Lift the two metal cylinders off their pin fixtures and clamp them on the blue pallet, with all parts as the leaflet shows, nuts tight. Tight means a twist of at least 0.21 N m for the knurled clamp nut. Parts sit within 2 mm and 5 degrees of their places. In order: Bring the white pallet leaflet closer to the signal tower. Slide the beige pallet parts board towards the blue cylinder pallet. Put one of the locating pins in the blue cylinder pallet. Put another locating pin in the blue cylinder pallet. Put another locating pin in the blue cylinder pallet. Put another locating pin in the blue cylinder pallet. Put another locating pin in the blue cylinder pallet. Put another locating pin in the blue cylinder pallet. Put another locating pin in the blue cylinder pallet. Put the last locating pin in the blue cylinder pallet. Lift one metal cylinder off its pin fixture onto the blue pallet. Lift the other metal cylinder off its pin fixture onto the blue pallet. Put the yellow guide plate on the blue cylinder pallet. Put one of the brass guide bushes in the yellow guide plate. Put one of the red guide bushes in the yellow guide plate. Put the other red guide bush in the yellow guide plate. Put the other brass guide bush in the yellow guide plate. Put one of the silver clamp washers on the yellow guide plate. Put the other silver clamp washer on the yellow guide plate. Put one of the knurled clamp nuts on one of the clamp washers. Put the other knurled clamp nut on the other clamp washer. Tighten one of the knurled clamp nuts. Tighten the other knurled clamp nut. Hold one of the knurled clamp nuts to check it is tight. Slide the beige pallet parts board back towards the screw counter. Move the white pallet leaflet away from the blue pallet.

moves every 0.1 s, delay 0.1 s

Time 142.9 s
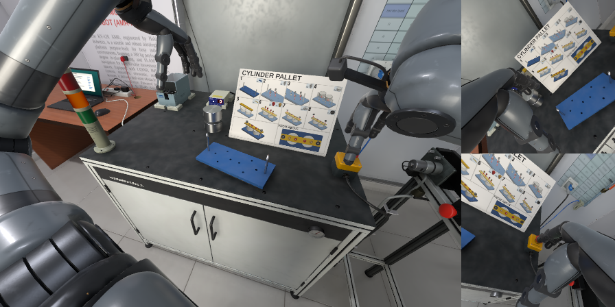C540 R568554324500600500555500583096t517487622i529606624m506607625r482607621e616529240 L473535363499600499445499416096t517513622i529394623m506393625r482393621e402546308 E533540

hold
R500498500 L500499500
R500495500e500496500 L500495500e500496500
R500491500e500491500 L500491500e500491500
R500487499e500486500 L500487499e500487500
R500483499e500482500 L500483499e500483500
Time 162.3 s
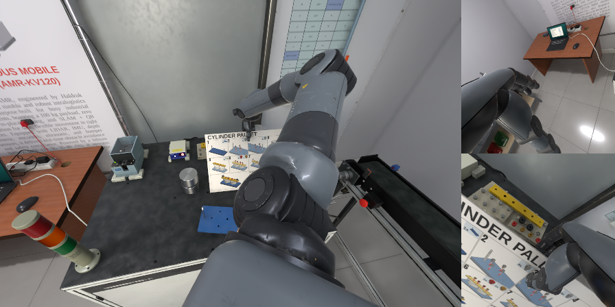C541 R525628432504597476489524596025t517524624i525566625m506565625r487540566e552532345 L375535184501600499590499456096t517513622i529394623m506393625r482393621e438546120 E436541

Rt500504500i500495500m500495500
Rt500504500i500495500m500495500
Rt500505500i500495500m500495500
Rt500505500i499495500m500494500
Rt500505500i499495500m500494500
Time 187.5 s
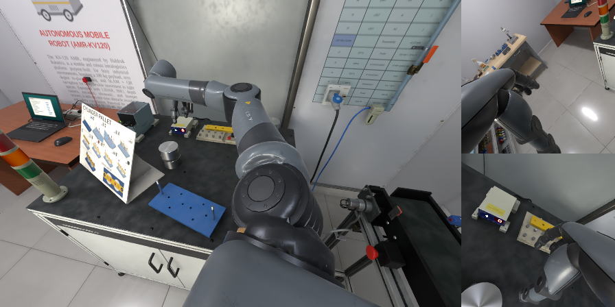C541 R451602431491598482544520588048t517503624i527589625m506544575r487540566e513551356 L375535184501600499590499456096t517513622i529394623m506393625r482393621e438546120 E436541

R541528519504495498500t500510500i499490500
R541528519504495498500t500506500i500495500
R542529519505494499500t500498500
R543529519505494499500t500500499i500499500
R543529519504495499500t500502500
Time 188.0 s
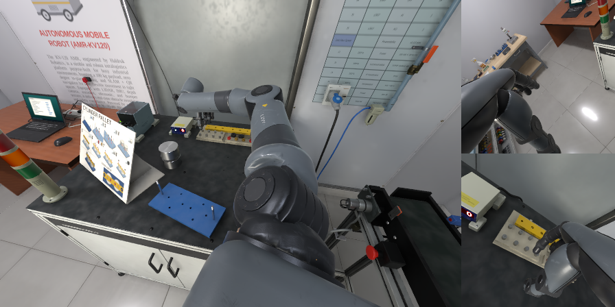C541 R474617442496599490535511593030t517514624i526577625m506544575r487540566e528552356 L375535184501600499590499456096t517513622i529394623m506393625r482393621e438546120 E436541

R542529519504495499500
R540530519505495499500t500507500i499492499m500500499e510504498
R536529517505495499500t500501500i500500499m500500501
R529526513503496499500i500501500m500500501
R520521508502497499500m500500501
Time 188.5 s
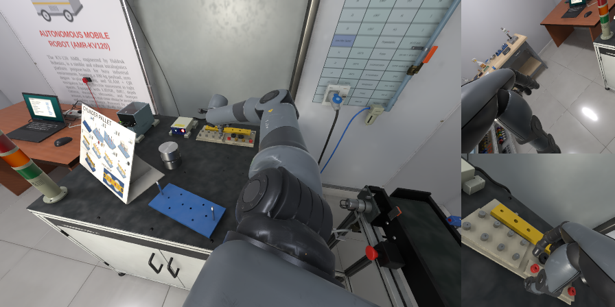C541 R495633453499600498525502597024t517518624i526572625m506544574r487540566e534556355 L375535184501600499590499456096t517513622i529394623m506393625r482393621e438547120 E436541

R511516504502499500500t500499500
R504512501
hold
hold
hold
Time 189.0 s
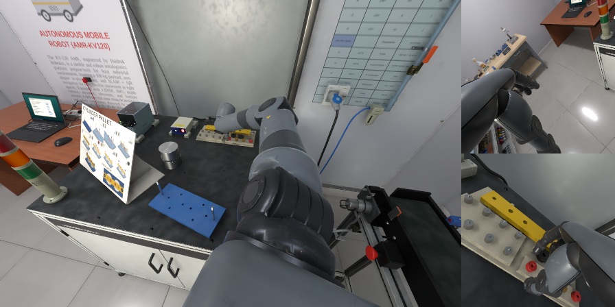C541 R501641455500600500523500597027t517516624i526576625m506544575r487540566e534560355 L375535184501600499590499456096t517513622i529394623m506393625r482393621e438547120 E436541

hold
R500500501
R500502502
R500504502500499500500
R501505503
R501504503
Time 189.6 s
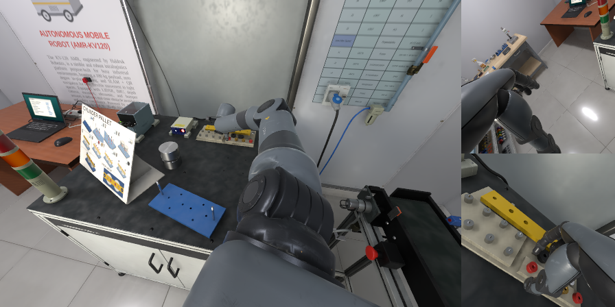C541 R501642456500600500523500597027t517516624i526576625m506544575r487540566e533561355 L375535184501600499590499456096t517513622i529394623m506393625r482393621e438547120 E436541

R501504503
R501505503
R501505503500499500500
R500504502
R500505501
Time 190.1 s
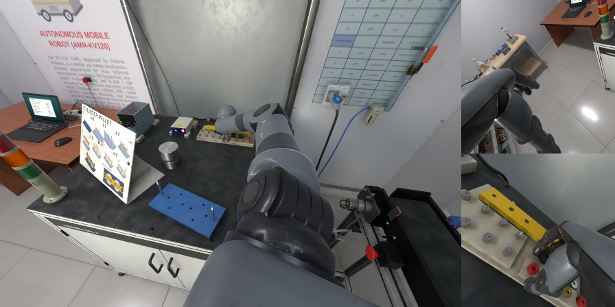C541 R502645458500600500522500598027t517516624i526576625m506544575r487540566e531564355 L375535184501600499590499456096t517513622i529394623m506393625r482393621e438547120 E436541

R500506501
R501506501
R500506500
R500506500
R501505500
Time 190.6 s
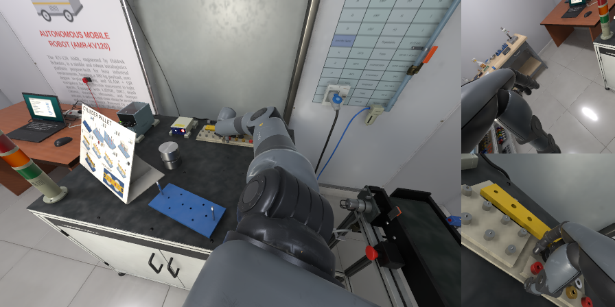C541 R502648458500600500521500598027t517516624i526575625m506544575r487540566e529567355 L375535184501600499590499456096t517513622i529394623m506393625r482393621e438547120 E436541

R500500500i500502500
R500499500
hold
hold
hold
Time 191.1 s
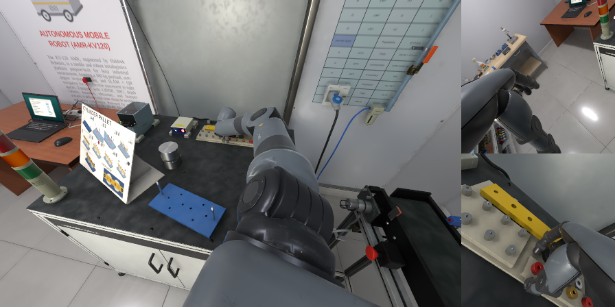C541 R502648458500600500521500598027t517516624i526575625m506544575r487540566e529567355 L375535184501600499590499456096t517513622i529394623m506393625r482393621e438547120 E436541

Ri500502500
Rt500504500i500497500
Rt500506500i500496500
Ri500496500
Rt500500499i500495500
Rt500499500i500496500
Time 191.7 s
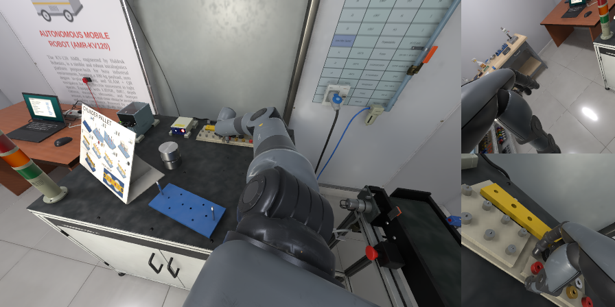C541 R502648458500600500521500598023t517519624i526572625m506544575r487540566e529567355 L375535184501600499590499456096t517513622i529394623m506393625r482393621e438547120 E436541

Ri500496500
Ri500495500
hold
Ri499495500
Rt501508499i500495499m500500499
